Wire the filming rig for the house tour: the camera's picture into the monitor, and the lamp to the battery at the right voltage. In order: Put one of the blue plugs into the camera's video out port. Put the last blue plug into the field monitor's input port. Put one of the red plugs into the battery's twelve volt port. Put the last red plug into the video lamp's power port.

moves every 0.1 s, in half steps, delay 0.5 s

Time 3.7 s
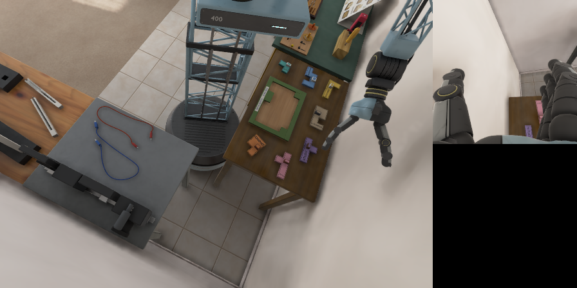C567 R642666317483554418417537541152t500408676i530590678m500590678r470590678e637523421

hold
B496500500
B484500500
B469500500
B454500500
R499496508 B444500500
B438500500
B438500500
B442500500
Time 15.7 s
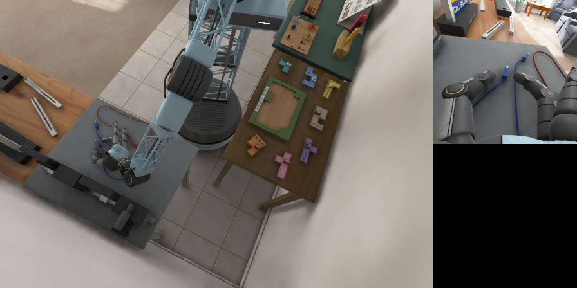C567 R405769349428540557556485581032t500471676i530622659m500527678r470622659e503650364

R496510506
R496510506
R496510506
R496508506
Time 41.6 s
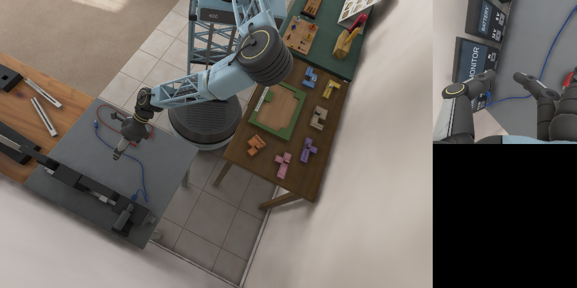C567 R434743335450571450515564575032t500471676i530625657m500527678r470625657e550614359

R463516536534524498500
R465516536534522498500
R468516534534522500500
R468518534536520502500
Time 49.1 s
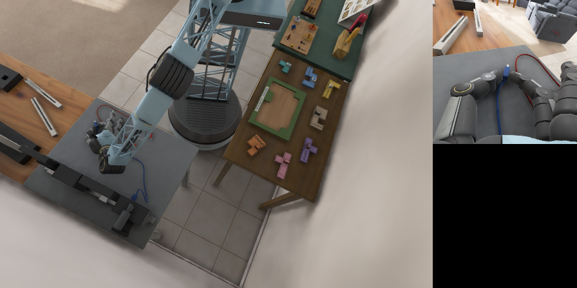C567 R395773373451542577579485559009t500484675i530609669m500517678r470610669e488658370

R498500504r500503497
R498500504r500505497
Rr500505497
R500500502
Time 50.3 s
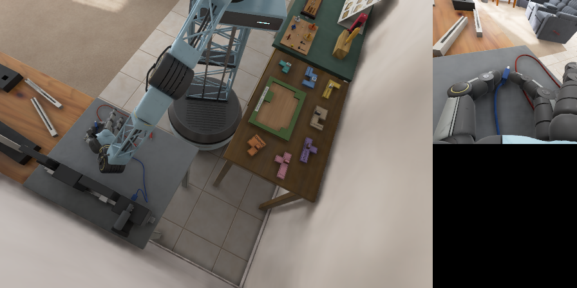C567 R394773374451542577579485559015t500480675i530616665m500518677r470614666e488658370

Rt500515493i500497503m500475487r500502499
Rt500523488i500493506m500463478r500497502
Rt500523488i500492506m500464478r500492506
Rt500523488i500491507m500463478r500492506
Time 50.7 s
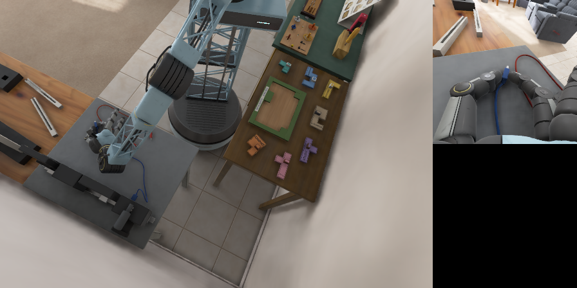C567 R394773374451542577579485559010t500483676i530624658m500516679r470619662e488658370

Rt500523489i500493505r500492506
Ri500493505r500492505
Ri500496503r500492505
Ri500496502r500493504
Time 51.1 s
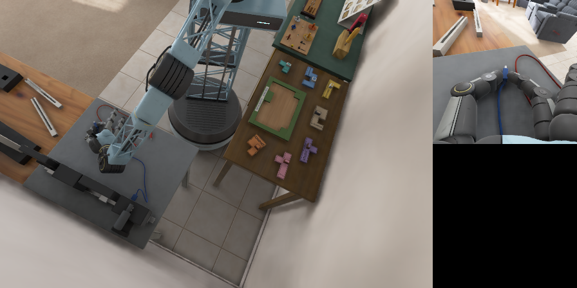C567 R394773374451542576579485559004t500485674i530619662m500513677r470618663e488658370

R500496500t500522489i500499500r500492504
R500488500
R500466500r500493504
R500444500r500493503
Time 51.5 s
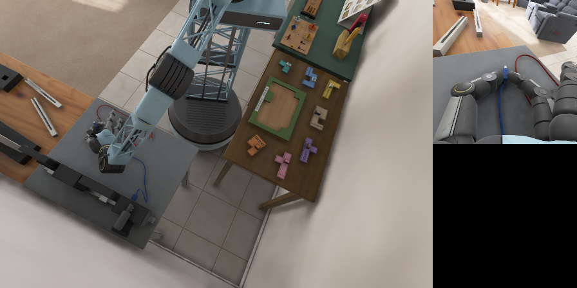C567 R394773374451542577579485559004t500486674i530609669m500513677r470609669e488658370

R500442500
R500462500
R500482502
hold
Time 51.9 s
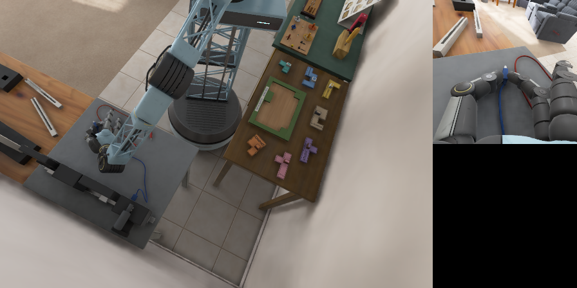C567 R394772374451542577579485559004t500486674i530602674m500513677r470602673e488657370

hold
hold
Rr500497502
Rr500495501
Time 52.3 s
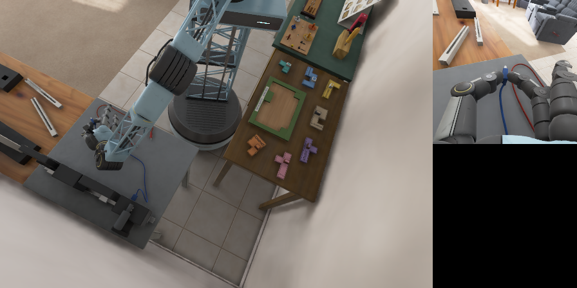C567 R394762374451542576579485559004t500486674i530602674m500513677r470595676e490647367

Rr500484506
Ri500490506r500484506
Ri500485508r500483505
Ri500484508r500483504
Ri500484507r500483503
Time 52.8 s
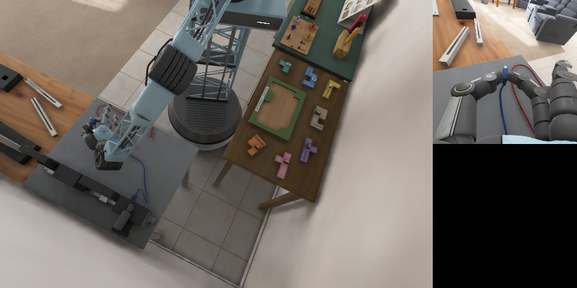C567 R394761374451542576579485559004t500486674i530602674m500513677r470594676e490646367

Ri500483506r500483502
Ri500483505r500483502
Ri500483504r500483501
Ri500483504r500483500
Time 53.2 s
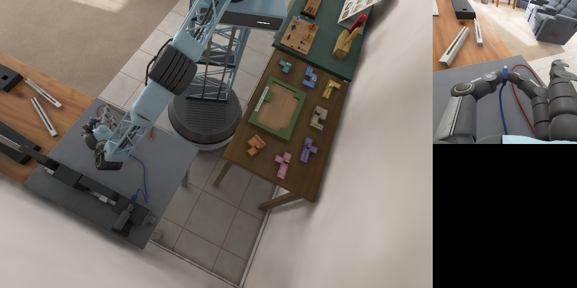C567 R394761374451542576579485559004t500486674i530593679m500513677r470578682e490646367

hold
hold
Ri500507498r500496498
Ri500507498r500484498
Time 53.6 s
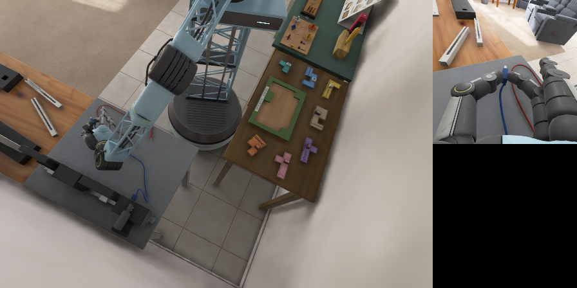C567 R394761374451542576579485559004t500486674i530573686m500513677r470557685e490646367

Ri500490501r500484497
Ri500483502r500484497
Ri500483502r500484496
Ri500489500r500484495
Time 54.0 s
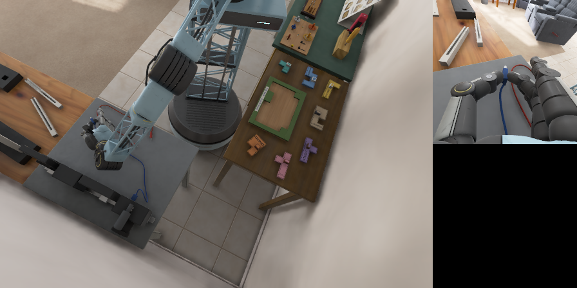C567 R394761374451542576579485559004t500486674i530558690m500513677r470541685e490646367

Ri500493500r500487495
Ri500494500
hold
hold
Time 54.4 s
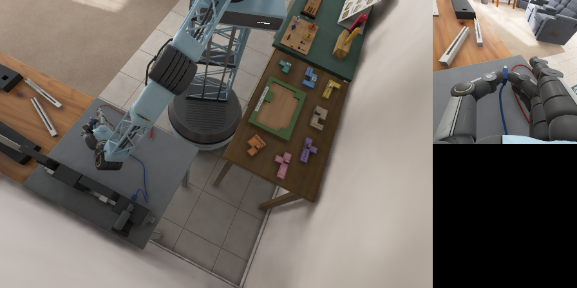C567 R394761374451542576579485559004t500486674i530553690m500513677r470525682e490646367

hold
R502498498496498498500
R504494494490492493500
R509488489485486489500
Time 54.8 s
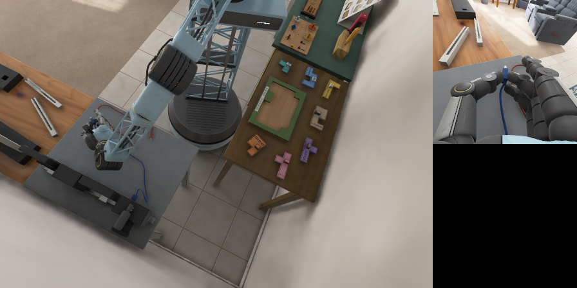C567 R394761374451542576579485559004t500486674i530542691m500513677r470509677e490646367

R513484485479482485500
R515482483475480482500
R515482483473480482500
R517484483473480484500
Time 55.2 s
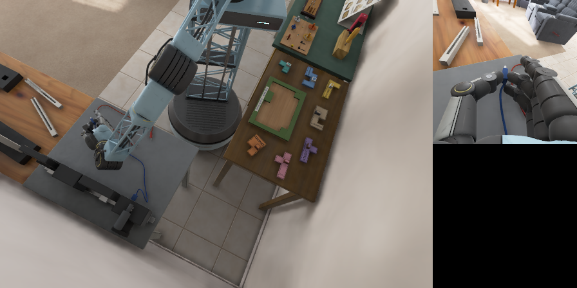C567 R394761374451544575579485560004t500486674i530539691m500513677r470508677e490645367

R519486481471480484500
R519486481469480484500
R521486481467480484500
R521488481467480484500
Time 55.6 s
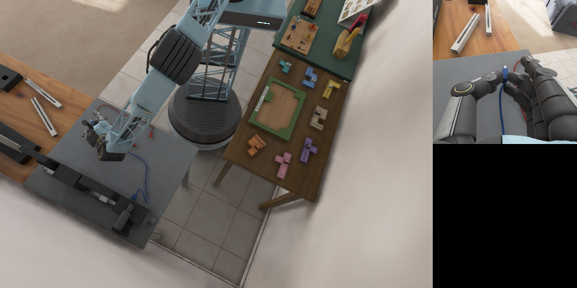C567 R397759370447559561569487572004t500486674i530539691m500513677r470508677e493629365

R522490477467480486500
R520490477469482486500
R519492479469482488500
R519494479467482488500
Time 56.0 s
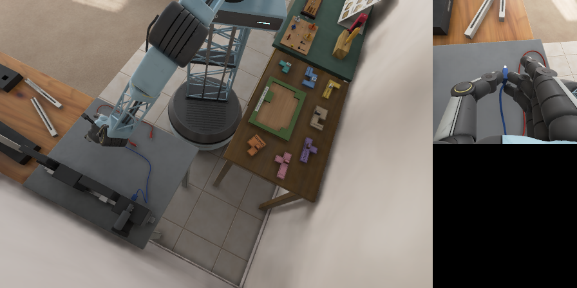C567 R400756366447575540557496582004t500486674i530539691m500513677r470508677e495610366

R522496477467482490500
R522494473465482490500
R522496473466480492500e506492500
R522498475466480492500e500500500
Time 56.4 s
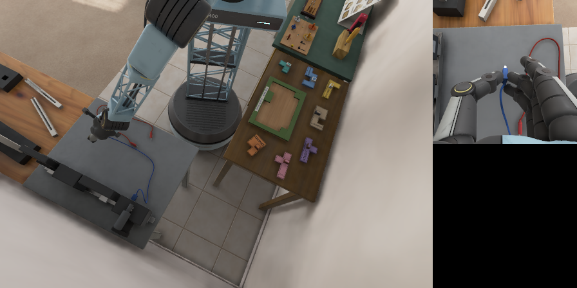C567 R405755361451586516546510588004t500486674i530539691m500513677r470508677e495597369

R520500475466482494500e496510498
R520500473464482494500e488516499
R518500471464482496500e480522501
R518502471464480496500e476530500
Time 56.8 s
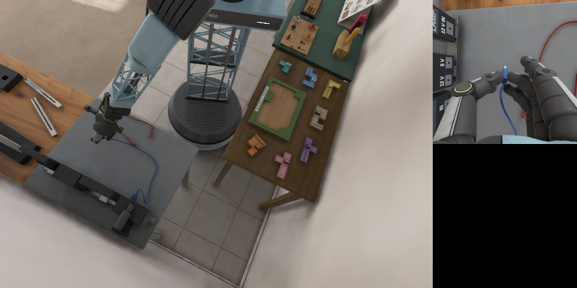C567 R409754355457589489536528589004t500486674i530539691m500513677r470508677e497592370

R518504469464480496500e468536502
R518506469464482498500e462542503
R514506469464482500500e458546505
R514508471464482500500
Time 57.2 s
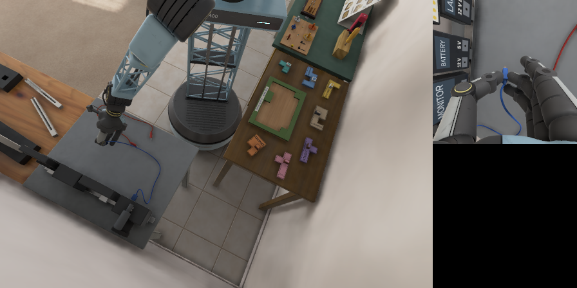C567 R413753350463587467527545585004t500486674i530539691m500513677r470508677e496593370

R510508471464482500500
R510510471462482501500e468574500
R508510470462480501500e480590495
R508510468464480502500e478592498
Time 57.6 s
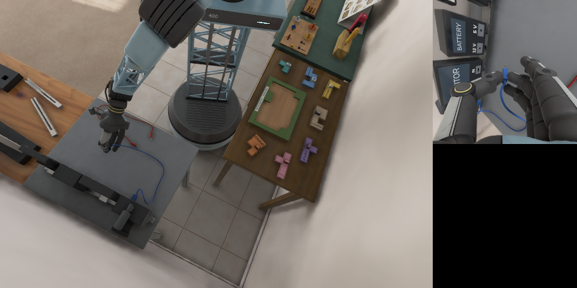C567 R418753342471575440518566573004t500486674i530539691m500513677r470508677e491598370

R506510470464482504500e461582511
R502510474464484505500e457582517
R500512476464484505500
R502512474464482505500e489600507
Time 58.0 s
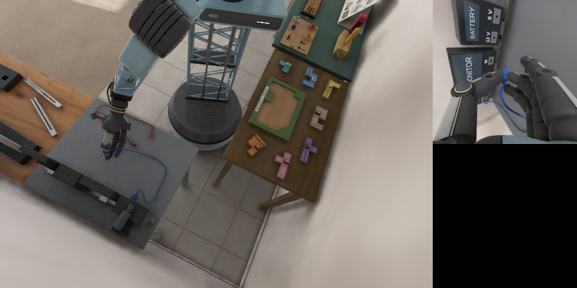C567 R420754336479557421509582557004t500486674i530539691m500513677r470508677e484609371

R502508478468484504500e493594508
R503510480472486504500
R499504488480492503500
R498504496
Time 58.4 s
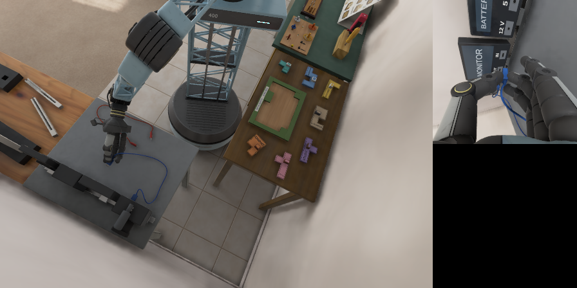C567 R422755330489536407501593536004t500486674i530539691m500513677r470508677e479625372

hold
hold
hold
Ri500507499
